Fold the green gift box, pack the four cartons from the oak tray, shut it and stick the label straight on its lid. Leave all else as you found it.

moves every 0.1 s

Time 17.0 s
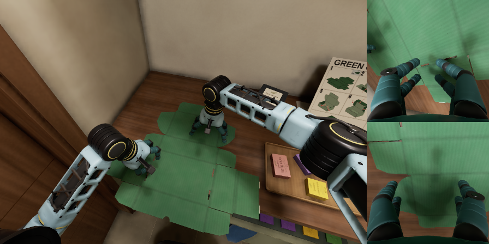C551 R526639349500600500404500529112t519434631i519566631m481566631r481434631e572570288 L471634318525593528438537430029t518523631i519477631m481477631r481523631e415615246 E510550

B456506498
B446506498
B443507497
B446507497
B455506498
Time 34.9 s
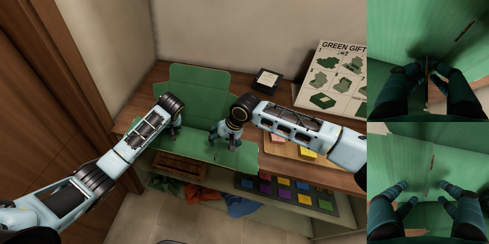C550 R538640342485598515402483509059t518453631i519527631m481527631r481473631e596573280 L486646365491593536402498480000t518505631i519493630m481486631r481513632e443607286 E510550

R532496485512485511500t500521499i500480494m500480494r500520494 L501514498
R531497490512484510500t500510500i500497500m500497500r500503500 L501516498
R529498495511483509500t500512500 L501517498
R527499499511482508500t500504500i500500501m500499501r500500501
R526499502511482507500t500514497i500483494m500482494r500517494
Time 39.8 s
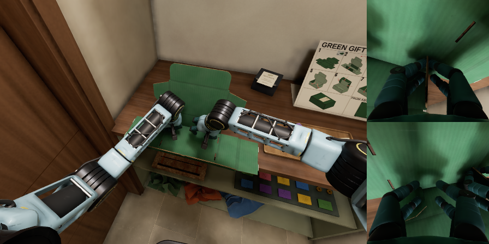C550 R520639354484590541406473521030t518477631i519523631m481523631r481478631e588577284 L486646366491593536402499479000t517505630i519493630m481486631r481513632e445607288 E510550

R530474457495506515500e556492467
R532468456493515515500
R531466458490524514500r500499500
R528469459489529513500
R525479453490532512500r500498500
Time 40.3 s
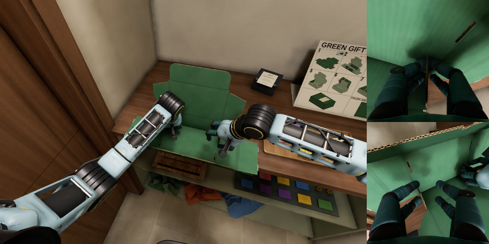C550 R532627336474588539421457544030t518477631i519523631m481523631r481478631e608574270 L486646366491593536402499479000t517505630i519493629m481486631r481513632e444607288 E510550

R523491446491532513500r500499500
R521501439492532513500
R519508441492531513500
R514520463494522509500
R510534490
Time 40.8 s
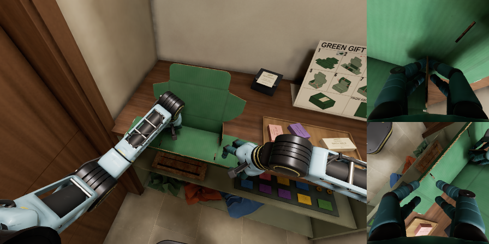C550 R541626313476588541457452577030t518477631i519523631m481523631r481477631e620574253 L486646366491593536402499479000t517505630i519493629m481486631r481513632e444607288 E510550

R507547513e496512500
R507551525499500500500
R507537531502494497500
R506517534504488494500
R500500533506483492500
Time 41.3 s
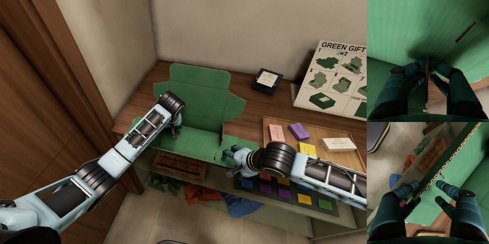C550 R544642320476588541456453577030t518477631i519523631m481523631r481477631e617578255 L486646366491593536402499479000t517506630i519493629m481486631r481513632e444607288 E510550

R493493528507481490500
R485492522507481489500
R480493518507482488500
R477495515505483487500
R476497513503483486500t500502499
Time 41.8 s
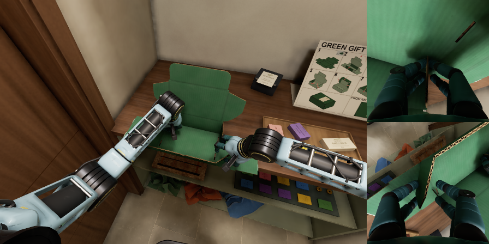C550 R538639331479588543429456555032t518475632i519523631m481523631r481477631e611578264 L486646366491593536402498479000t517506630i519493629m481486631r481513632e444607288 E510550

R475498512501483487500
R474499512499482488500t500503499
R471501509498482490500t500504499
R469502507496482493500e474495525
R470505503492484497500
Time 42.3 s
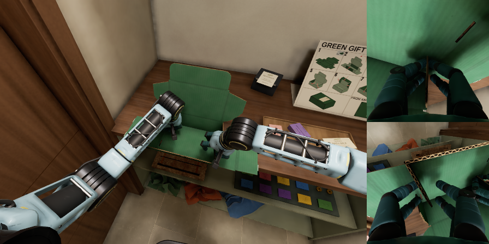C550 R528639335484591537411470534030t518477631i519523631m481523631r481478631e601577276 L486646366491593536402499479000t517505630i519493629m481486631r481513632e444607288 E510550

R474506500488487500500
R483505499490491501500
R493500498495497501500
R511483494504507501500t501502500
R528466488511517503500
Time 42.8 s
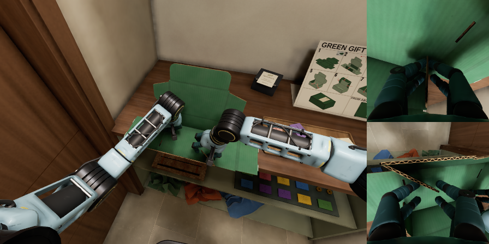C550 R522639334481594527407473527029t518478630i519523631m481523631r481477631e596577279 L486646366491593536402499479000t517505630i519493629m481486631r481513632e445607288 E510550

R539457478511523509500
R543461471506524517500t500500501
R543475470500522525500
R542491472496521531500t499498500
R535502476494521533500
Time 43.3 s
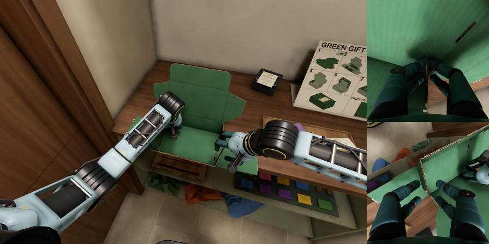C550 R536625324472587541426453549029t519478631i519523631m481523631r481477631e618572258 L486646366491593536402499479000t517505630i519493629m481486631r481513632e444607288 E510550

R527507479493523532500
R518509483492525530500
R511510484490526529500
R507511486489527528500
R504511486489527528500
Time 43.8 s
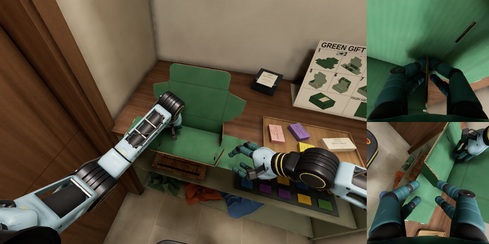C550 R546628315450572547480437575030t518477631i519523631m481523631r481477631e626569238 L486646366491593536402499479000t517505630i519493629m481486631r481513632e444607288 E510550

R503512486489528527500
R503512486489528527500
R502511486489528527500
R502511486489527528500
R501511486489527528500
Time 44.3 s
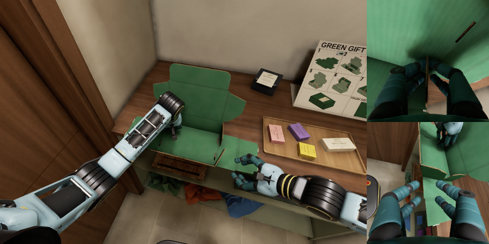C550 R547632309445559559536453581030t518477631i519523631m481523631r481477631e626569228 L486646366491593536402499479000t517506630i519493629m481486631r481513632e444607288 E510550

R501512486489528528500
R500514487489528528500
R500517489491527528500e482534459
R500528492496524528500
R502541496502520528500
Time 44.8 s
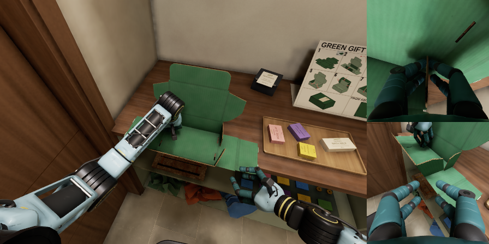C550 R546638304448546572577488563030t518477631i519523631m481523631r481477631e621581213 L486646366491593536402499479000t517505630i519493629m481486631r481513632e444607288 E510550

R503559501510513524500
R501569504516507519500
R497561505516503513500
R495543504512502509500
R496522503507501505500
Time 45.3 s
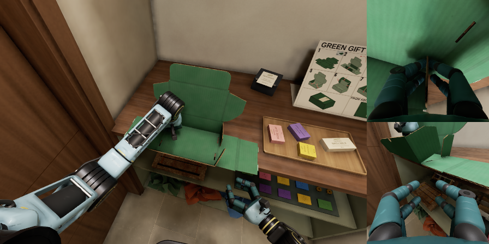C550 R547660305447517583585500553030t518477631i519523631m481523631r481477631e589608198 L486646366491593536402499479000t517505630i519493629m481486631r481513632e444607288 E510550

hold
hold
hold
hold
R499501510t500488500i500512500m500513500r500487500
R499499518499500499500t500484500i500516500m500516500r500484500
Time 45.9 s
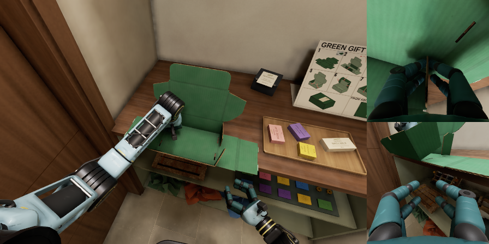C550 R546662305448513584585500553031t518477631i519523631m481523631r481477631e585610199 L486646366491593536402499479000t517505630i519493629m481486631r481513632e444607288 E510550

R500490525498499499500
R503479525496498497500
R504467519494493493500
R504461511493489488500
R501461505494484483500
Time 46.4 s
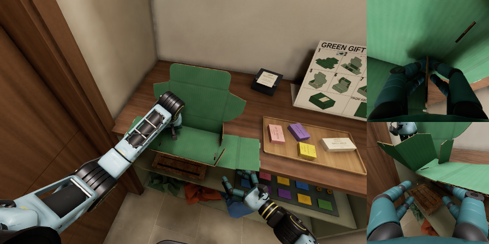C550 R547653314444522580581497558061t518461631i519538631m481538631r481462631e599605207 L486646366491593536402499479000t517505630i519493629m481486631r481513632e444607288 E510550

R498465503495482480500
R497472504497483479500
R497479504499486480500i500502500
R497483504501488482500
R496485504502490483500
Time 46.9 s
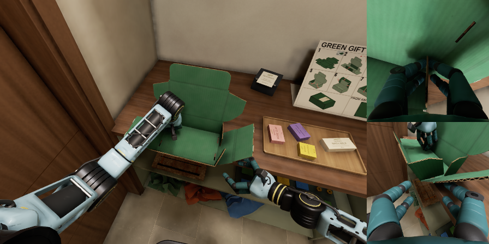C550 R545642314437540566565481574062t518461631i519539631m481539631r481462631e622582227 L486646366491593536402498479000t517506630i519493629m481486631r481513632e444607288 E510550

R495487504502492483500
R494488505503493482500e508463537
R491488506503493480500e503468536
R484487507505493476500e498472540
R477487508505494472500
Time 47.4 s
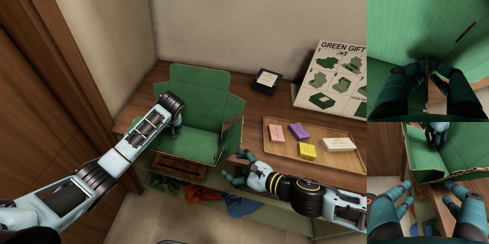C550 R542636316444554562548460578063t518461631i519540631m481539631r481462631e625567242 L486646366491593536402498479000t517506630i519493629m481486631r481513632e444607288 E510550

R472488508504497469500i500499500
R471491508501502469500
R472495509497508470500
R476498508495510475500
R484499505496507484500
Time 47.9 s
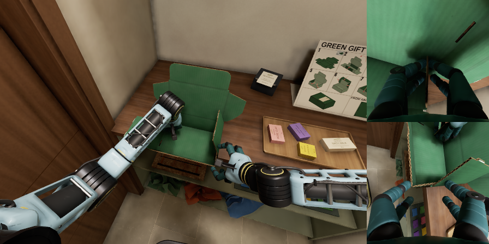C550 R533632319474572565530442576063t518461631i519539631m481539631r481462631e614562267 L486646366491593536402498479000t517506630i519493629m481486631r481513632e444607288 E510550

R490500503i500499501
hold
hold
hold
Ri500498500
